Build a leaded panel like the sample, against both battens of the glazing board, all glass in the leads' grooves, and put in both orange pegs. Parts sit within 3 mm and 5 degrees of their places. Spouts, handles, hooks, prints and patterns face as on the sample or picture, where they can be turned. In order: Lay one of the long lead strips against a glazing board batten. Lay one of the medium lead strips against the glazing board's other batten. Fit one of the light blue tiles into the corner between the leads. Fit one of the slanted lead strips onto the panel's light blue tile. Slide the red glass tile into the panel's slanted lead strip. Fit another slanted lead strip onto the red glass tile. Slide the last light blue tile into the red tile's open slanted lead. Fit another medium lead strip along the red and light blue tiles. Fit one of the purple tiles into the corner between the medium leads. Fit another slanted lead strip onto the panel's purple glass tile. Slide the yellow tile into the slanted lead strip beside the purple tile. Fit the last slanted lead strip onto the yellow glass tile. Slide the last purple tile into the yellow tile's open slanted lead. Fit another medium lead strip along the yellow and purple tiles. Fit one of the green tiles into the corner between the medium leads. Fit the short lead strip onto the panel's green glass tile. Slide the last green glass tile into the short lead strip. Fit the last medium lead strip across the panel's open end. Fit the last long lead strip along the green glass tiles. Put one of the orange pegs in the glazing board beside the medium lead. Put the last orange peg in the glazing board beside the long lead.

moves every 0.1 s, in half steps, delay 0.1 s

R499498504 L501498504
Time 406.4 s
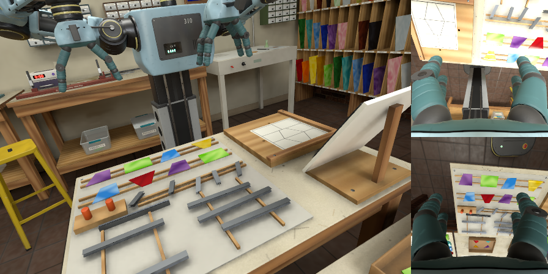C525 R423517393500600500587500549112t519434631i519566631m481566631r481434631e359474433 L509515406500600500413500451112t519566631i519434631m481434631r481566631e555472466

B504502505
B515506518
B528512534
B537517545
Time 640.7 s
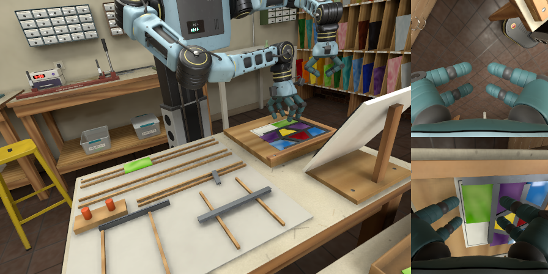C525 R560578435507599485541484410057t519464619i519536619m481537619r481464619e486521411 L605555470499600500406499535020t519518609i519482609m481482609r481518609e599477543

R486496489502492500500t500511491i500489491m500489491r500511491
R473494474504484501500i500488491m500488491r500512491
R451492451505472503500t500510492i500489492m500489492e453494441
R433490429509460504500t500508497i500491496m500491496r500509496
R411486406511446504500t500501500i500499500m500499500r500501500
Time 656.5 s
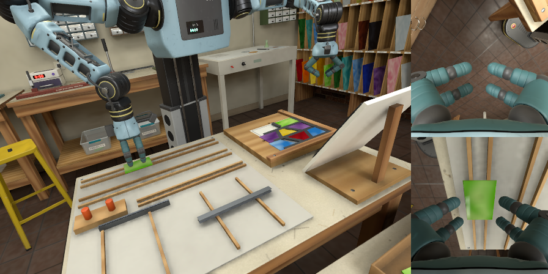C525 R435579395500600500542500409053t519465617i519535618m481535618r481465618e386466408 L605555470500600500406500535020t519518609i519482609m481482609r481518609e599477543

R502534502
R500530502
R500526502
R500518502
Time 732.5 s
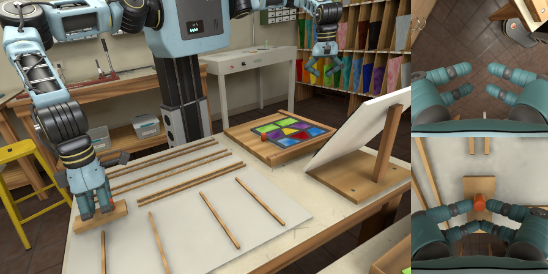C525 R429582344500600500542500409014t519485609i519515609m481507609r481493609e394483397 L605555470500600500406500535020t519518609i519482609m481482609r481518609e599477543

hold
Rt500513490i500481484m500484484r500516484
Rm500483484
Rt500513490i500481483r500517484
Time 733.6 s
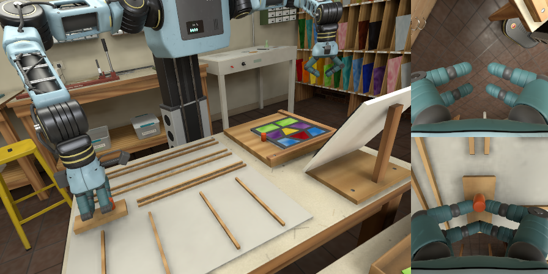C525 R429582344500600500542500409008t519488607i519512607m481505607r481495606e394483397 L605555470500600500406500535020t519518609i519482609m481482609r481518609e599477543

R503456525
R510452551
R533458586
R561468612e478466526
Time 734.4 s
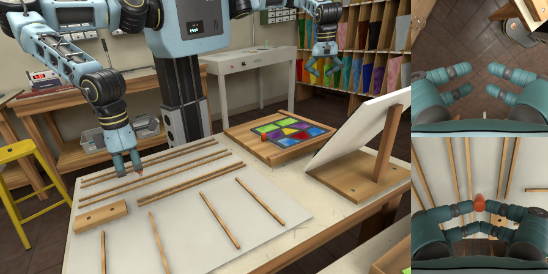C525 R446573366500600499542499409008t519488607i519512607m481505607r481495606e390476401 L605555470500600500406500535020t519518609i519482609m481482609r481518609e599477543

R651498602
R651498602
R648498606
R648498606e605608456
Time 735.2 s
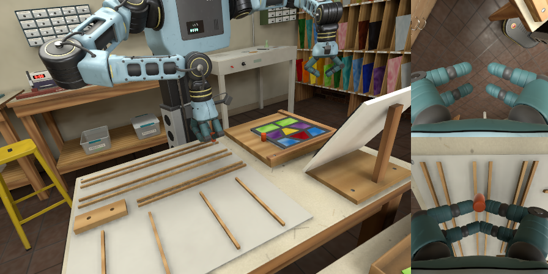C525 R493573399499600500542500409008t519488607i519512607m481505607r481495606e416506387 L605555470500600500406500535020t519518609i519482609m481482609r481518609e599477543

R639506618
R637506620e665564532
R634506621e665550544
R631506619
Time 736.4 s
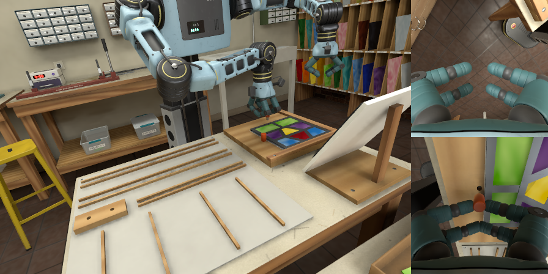C525 R540576438500600499542500409008t519488607i519512607m481505607r481495606e473525403 L605555470499600500406500535020t519518609i519482609m481482609r481518609e599477543

hold
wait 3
R494500499
hold
R494500499
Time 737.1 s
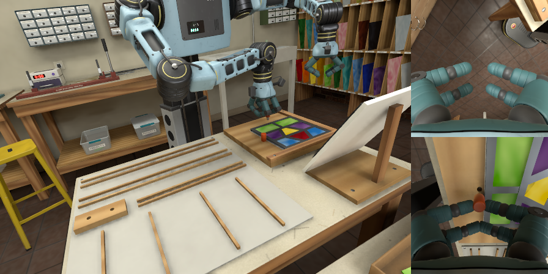C525 R541576438500600500542500409008t519488607i519512607m481505607r481495606e473526403 L605555470499600500406499535020t519518609i519482609m481482609r481518609e599477543

hold
hold
hold
R504504503
R509510504
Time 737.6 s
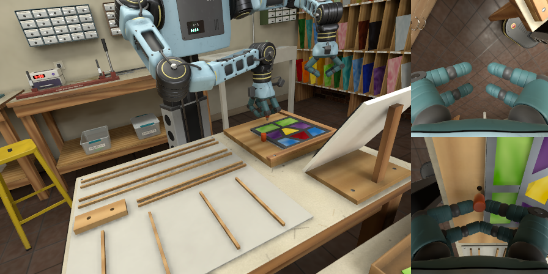C525 R540576438500600500542500409008t519488607i519512607m481505607r481495606e472526403 L605555470499600500406499535020t519518609i519482609m481482609r481518609e599477543

R509514506
R507516504
R502514502
R500512502
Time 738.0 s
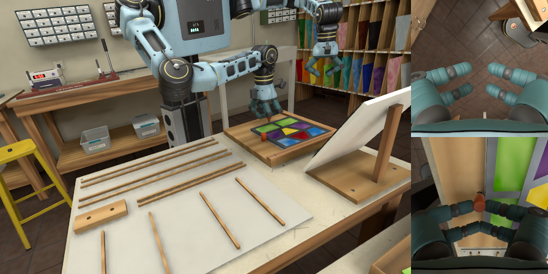C525 R542578438500600500542500409008t519488607i519512607m481505607r481495606e473526404 L605555470499600500406499535020t519518609i519482609m481482609r481518609e599477543

R498510502
R498510500
R498510500
R496512499
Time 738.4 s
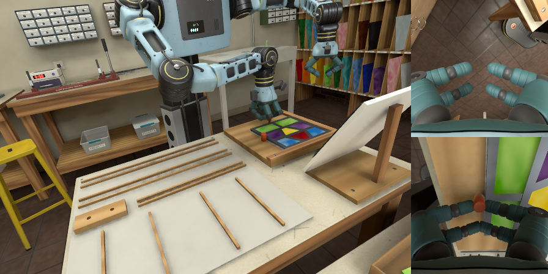C525 R542580439500600500542500409008t519488607i519512607m481505607r481495606e473526404 L605555470499600500406500535020t519518609i519482609m481482609r481518609e599477543

R496512499
hold
hold
Rt500513491
hold
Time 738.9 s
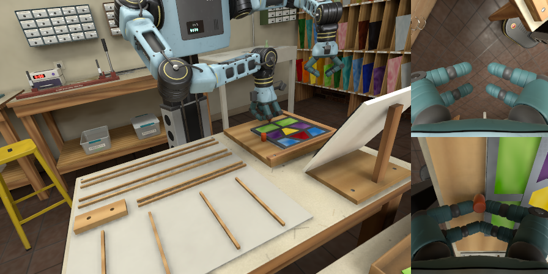C525 R542580439501600500542500409008t519488606i519512606m481505607r481495606e473527404 L605555471499600500406500535020t519518609i519482609m481482609r481518609e599477543

R498508500
R496506499
R494504499
R496502501
R500500502
R500502500
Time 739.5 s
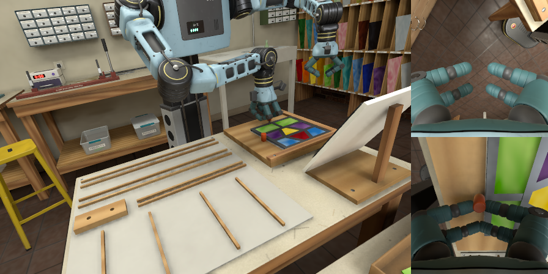C525 R542580439501600500542500409008t519488606i519512607m481505607r481495606e473527404 L605555470499600500406499535020t519518609i519482609m481482609r481518609e599477543

R498500500
R496500497
hold
R495498497
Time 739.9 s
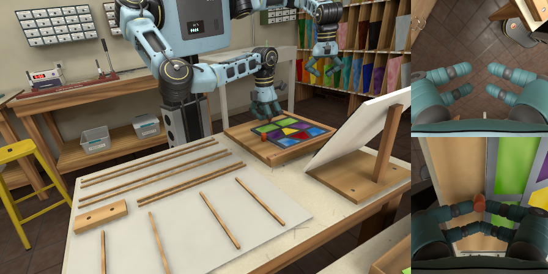C525 R542580439500600500542500409008t519488607i519512607m481505607r481495606e473526405 L605555470499600500406499535020t519518609i519482609m481482609r481518609e599477543

R495498497
R495500497
R496504499
hold
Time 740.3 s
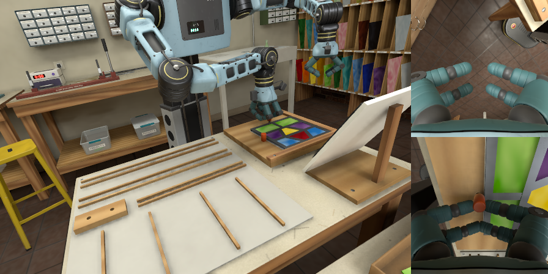C525 R542580438500600500542500409008t519488607i519512607m481505607r481495606e473526404 L605555470499600500406499535020t519518609i519482609m481482609r481518609e599477543

R498506500
R498506500
R496508499
R496508499
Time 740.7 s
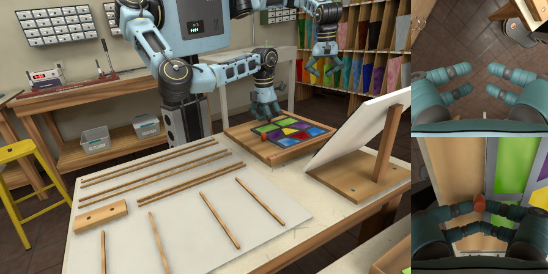C525 R542580438500600500542500409008t519488607i519512607m481505607r481495606e473527404 L605555471499600500406500535020t519518609i519482609m481482609r481518609e599477543

R496508499
R498508500500500502500
R498508500499500504500
R498508500496500507500
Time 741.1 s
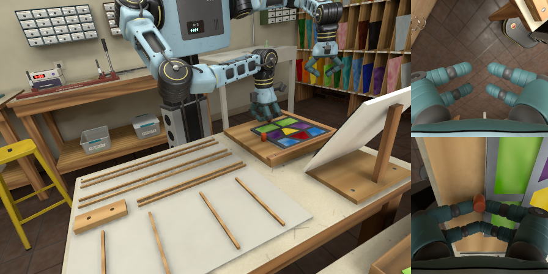C525 R542581438500600500542500409008t519488607i519512607m481505607r481495606e473527404 L605555470499600500406500535020t519518609i519482609m481482609r481518609e599477543

R498508500496498507500
R498508502496498509500
R496508499
R496508499496500507500
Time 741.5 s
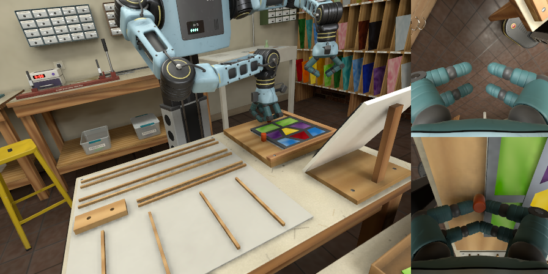C525 R542582438496600498543500410008t519488607i519512607m481505607r481495606e475526405 L605555470499600500406500535020t519518609i519482609m481482609r481518609e599477543

R496510499496500507500
R496510499498500508500
R498500500500500498500
R498498500
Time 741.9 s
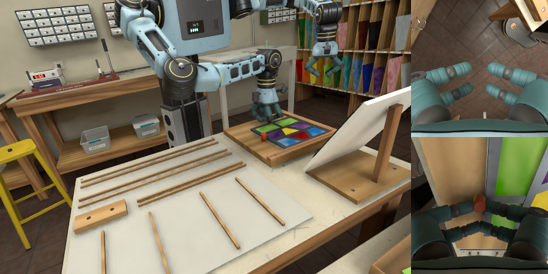C525 R542582438493600497543500410008t519488606i519512607m481505607r481495606e476526406 L605555471499600500406500535020t519518609i519482609m481482609r481518609e599477543

hold
hold
hold
R498506500500500498500
R496512499503502495500
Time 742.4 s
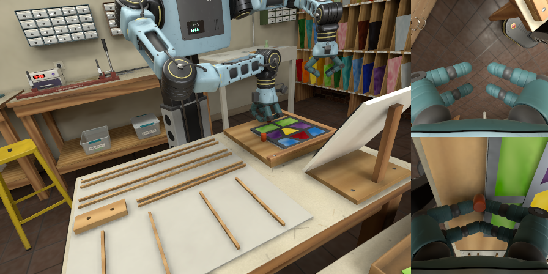C525 R542582438495600498543500410008t519488607i519512607m481505607r481495606e475526406 L605555470499600500406499535020t519518609i519482609m481482609r481518609e599477543

R496518499504502493500
R496522499504502493500
hold
hold
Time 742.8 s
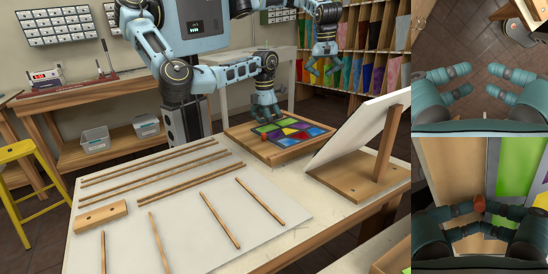C525 R542583438499600499542500409008t519488606i519512607m481505607r481495606e473527405 L605555471500600500406500535020t519518609i519482609m481482609r481518609e599477543

hold
hold
R498504500t500510494i500484488m500486487r500514487
R498498500t500504498i500494496m500495496r500505496
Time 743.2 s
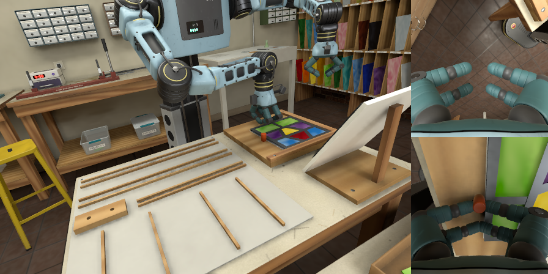C525 R542583438501600500542500409008t519488606i519512606m481505607r481495606e473527405 L605555471500600500406500535020t519518609i519482609m481482609r481518609e599477543

R498498500t500499500i500501500m500501500r500499500
R498498500t500497500i500503500m500503500r500497500
R498494500t500495500i500505500m500505500r500495500
R498490500t500491501i500509501m500513501r500487501
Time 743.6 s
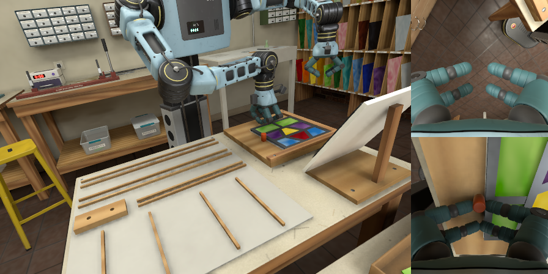C525 R542583438500600500542500409013t519485607i519515607m481507607r481493607e473527405 L605555470499600500406499535020t519518609i519482609m481482609r481518609e599477543

R498486502t500490502i500508502
R498482502t500496502i500504502m500510502r500490502
R496476501t500501501m500505501
R496470499i500499501
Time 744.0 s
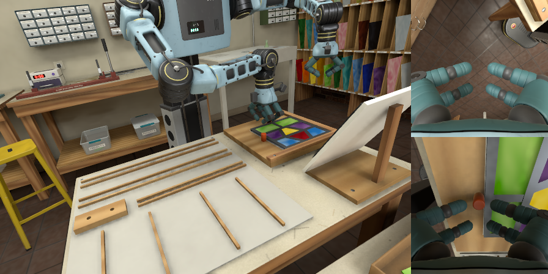C525 R542581438500600500542500409029t519477609i519522609m481519609r481481609e473527405 L605555470499600500406499535020t519518609i519482609m481482609r481518609e599477543

R496468499
R498470500m500501500r500499500
hold
hold
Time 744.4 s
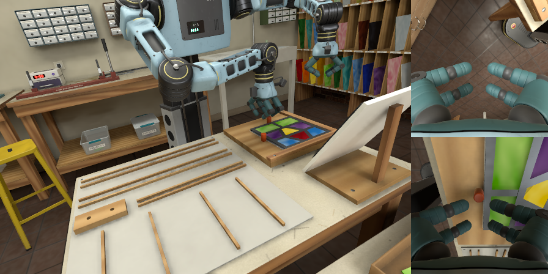C525 R542576438500600500542500409026t519479609i519521609m481521609r481479609e473526404 L605555470499600500406499535020t519518609i519482609m481482609r481518609e599477543

hold
hold
hold
R498484500t500491505i500509505m500509505r500491505
R500468498t500480517i500522520m500522520r500478520
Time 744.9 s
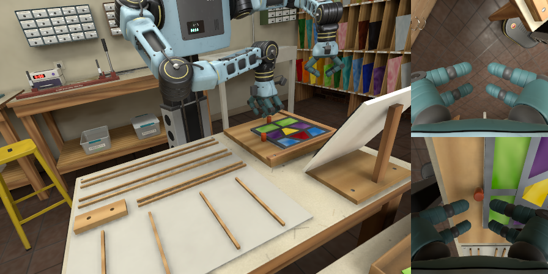C525 R542575438500600500542500409026t519479609i519521609m481521609r481479609e474526404 L605555470499600500406499535020t519518609i519482609m481482609r481518609e599477543

R513446488t500473521i500524520m500524520r500476520
R532432474i500518515m500518515r500482515
R559426453i500513507m500513507r500487507
R580426437t500497502i500507503m500507503r500493503e560442496
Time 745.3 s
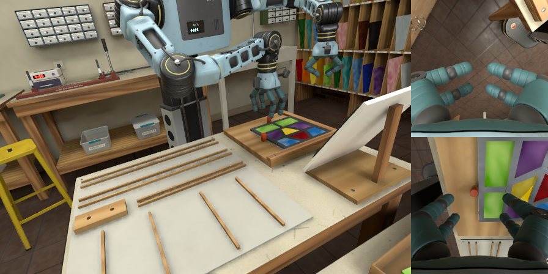C525 R545567436500600500542500409077t519452630i519544629m481545629r481455629e476524403 L605555470499600500406500535020t519518609i519482609m481482609r481518609e599477543

R585432432t500499501i500504501r500496501e562438498
R578440436e556440503
R561454451e544452505
R542468464
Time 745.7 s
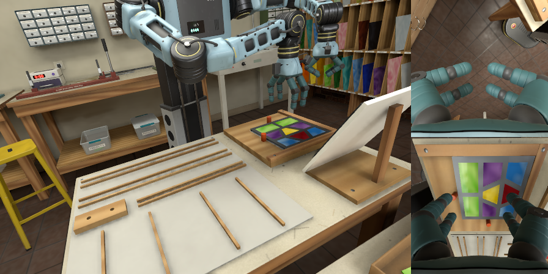C525 R557558426499600500542500409084t519450631i519550631m481550631r481450631e485515403 L605555470499600500406499535020t519518609i519482609m481482609r481518609e599477543

R523482478
R510490490
hold
R498498500500502498500
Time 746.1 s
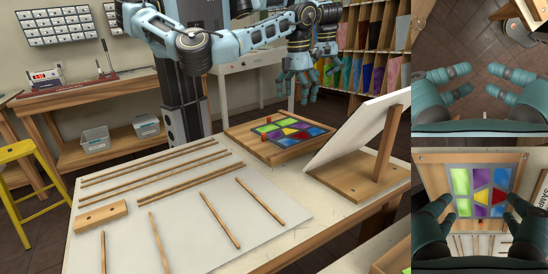C525 R563554422499600500542500409084t519450631i519550631m481550631r481450631e489510403 L605555470499600500406500535020t519518609i519482609m481482609r481518609e599477543

hold
hold
R496498499500500500500
hold
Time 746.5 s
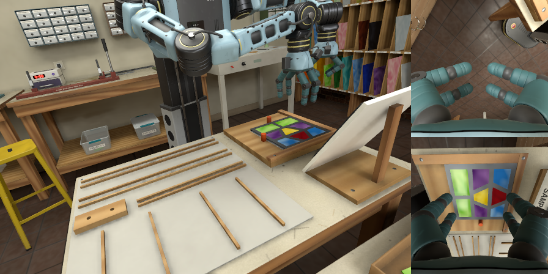C525 R563554422500600500541500409084t519450631i519550631m481550631r481450631e489510403 L605555470499600500406499535020t519518609i519482609m481482609r481518609e599477543

hold
hold
R498500502
hold
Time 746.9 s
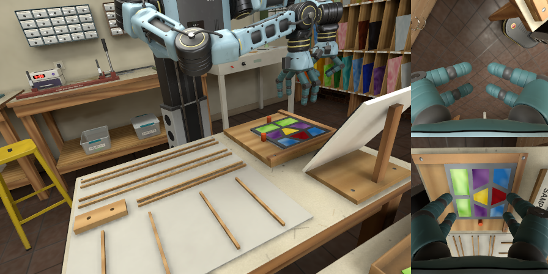C525 R563554422500600500541500409084t519450631i519550631m481550631r481450631e489510403 L605555470499600500406499535020t519518609i519482609m481482609r481518609e599477543

hold
hold
hold
hold
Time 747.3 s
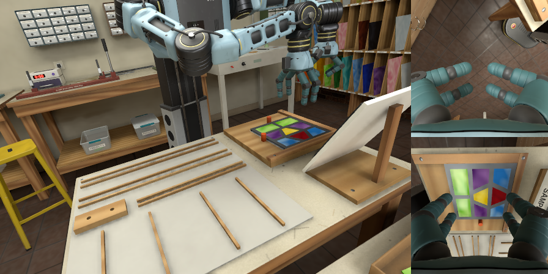C525 R563554422500600500541500409084t519450631i519550631m481550631r481450631e489510403 L605555470499600500406499535020t519518609i519482609m481482609r481518609e599477543

done
